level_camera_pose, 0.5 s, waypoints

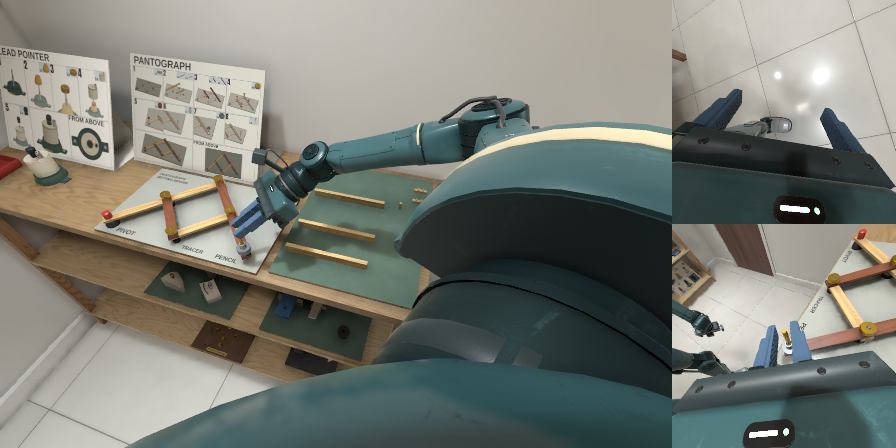R -194 471 438, -78 53 -33, -39 0 92, 18. L -297 878 -157, -8 82 -56, -65 39 66, 110. Base. Head -48 46. Camera 1425, 0 72 69, 100 0 0
R452618359422553467461500592018 L426719211492582444435539566110 B500500500 E500500

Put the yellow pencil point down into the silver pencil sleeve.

R454604366432567471461500592018
